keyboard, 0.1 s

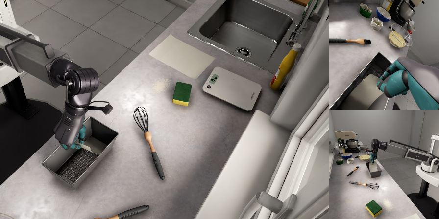R -169 883 547, 11 97 20, -51 22 -83, 0, tips 20 40 122, 21 54 121, 7 36 87, -8 31 79, -18 32 70. Camera 1000, 9 78 62, 99 -11 0

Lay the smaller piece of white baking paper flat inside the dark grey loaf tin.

> a5 f14 s9 k1 j1
